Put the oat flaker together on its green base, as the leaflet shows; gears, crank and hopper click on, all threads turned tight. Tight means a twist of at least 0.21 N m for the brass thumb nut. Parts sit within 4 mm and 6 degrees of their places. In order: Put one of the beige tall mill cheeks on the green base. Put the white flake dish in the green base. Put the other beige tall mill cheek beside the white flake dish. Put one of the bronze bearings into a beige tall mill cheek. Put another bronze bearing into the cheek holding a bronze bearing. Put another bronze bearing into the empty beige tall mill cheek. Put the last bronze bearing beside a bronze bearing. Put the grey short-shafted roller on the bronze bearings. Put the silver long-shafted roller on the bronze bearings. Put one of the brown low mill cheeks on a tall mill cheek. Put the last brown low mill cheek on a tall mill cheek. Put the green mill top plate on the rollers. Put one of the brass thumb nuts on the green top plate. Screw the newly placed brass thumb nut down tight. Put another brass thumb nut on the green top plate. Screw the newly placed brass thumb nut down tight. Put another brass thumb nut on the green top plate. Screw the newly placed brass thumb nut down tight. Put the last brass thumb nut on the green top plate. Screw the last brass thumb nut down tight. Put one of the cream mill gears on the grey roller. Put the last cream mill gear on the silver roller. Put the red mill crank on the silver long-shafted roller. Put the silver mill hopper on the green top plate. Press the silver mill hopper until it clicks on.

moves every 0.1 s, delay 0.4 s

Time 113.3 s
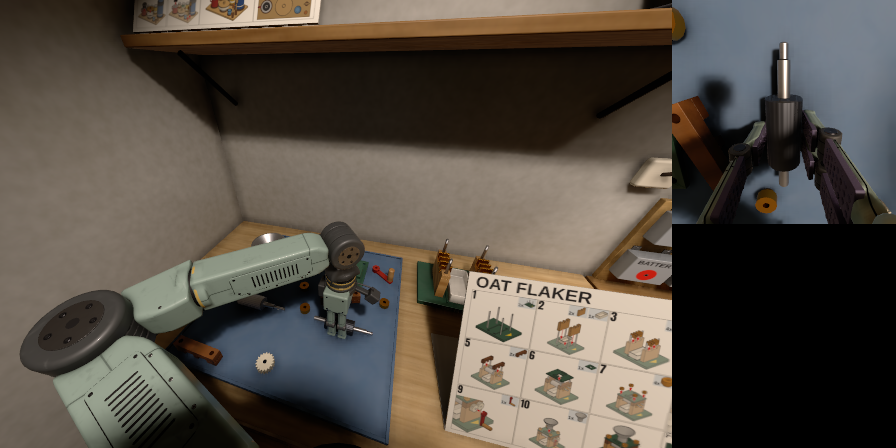C533 R502629330499600499471499404035e422572289

R510466511501500500500
R519461519
R527461525
R532465527
R536468528
R539470528
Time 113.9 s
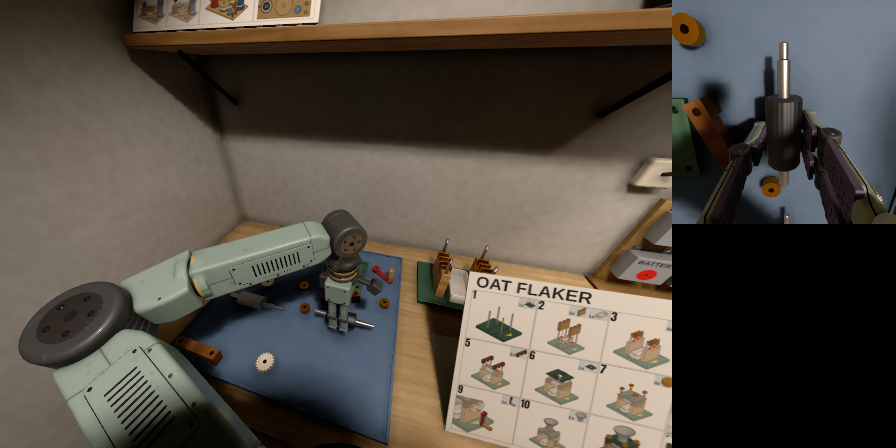C533 R503621332500600500471499404035e424568291

R541474527
R543476526
R545478525
R546481523
R549483521
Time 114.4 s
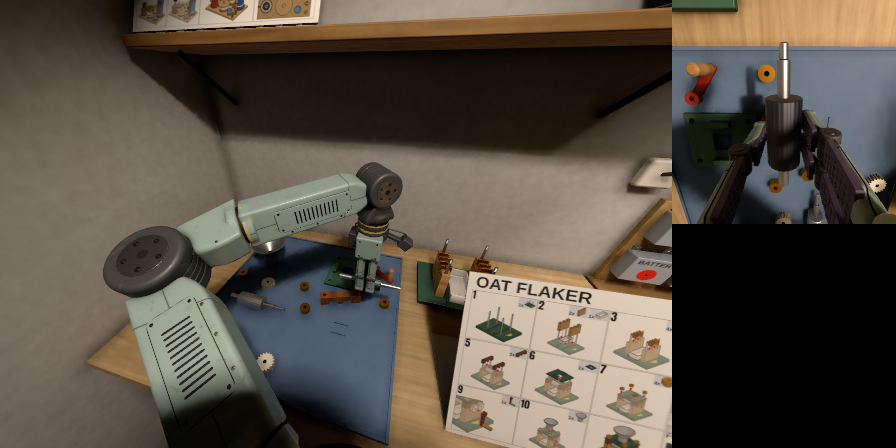C533 R520604346499600499471499404035e441557307

R549486519
R552489517
R551493515
R553496513
R553499510501499499500
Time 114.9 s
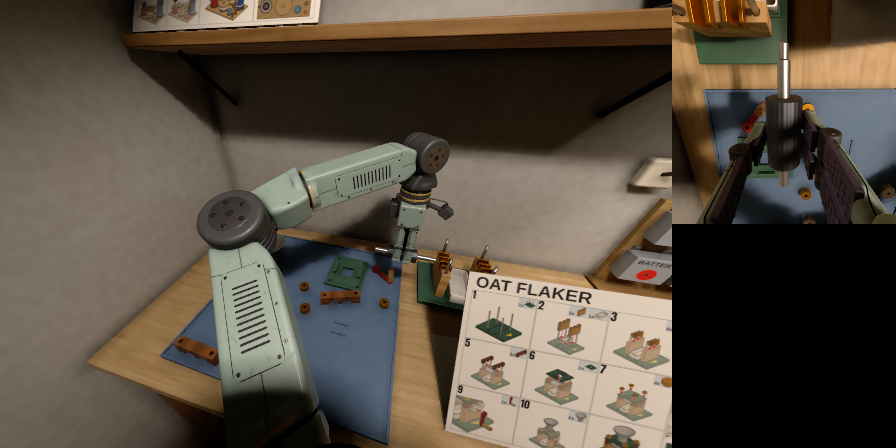C533 R547593360499600499471499404035e471550323

R552504507
R547508505
R539512503
R530515501
R517517500
